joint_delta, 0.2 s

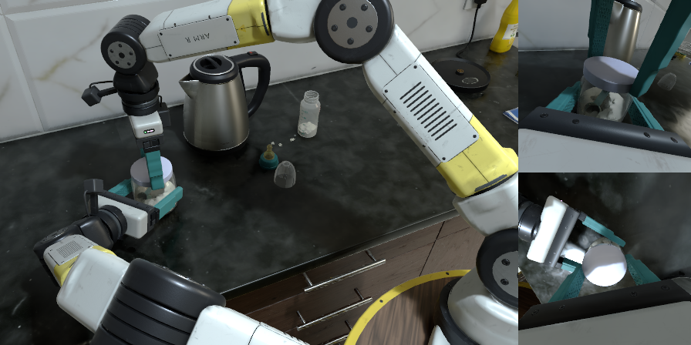R joints 16 48 25 66 152 -72 149, 727 -212 99, -1 1 -100, 67 -74 -2, 79. L joints 2 72 22 63 55 57 57, 728 -218 41, -3 -96 -28, -100 3 1, 85. Camera 309 355 712, 24 -70 -67, -93 -35 3

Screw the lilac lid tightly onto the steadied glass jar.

R502501505499496498481491 L499500499500500500501491
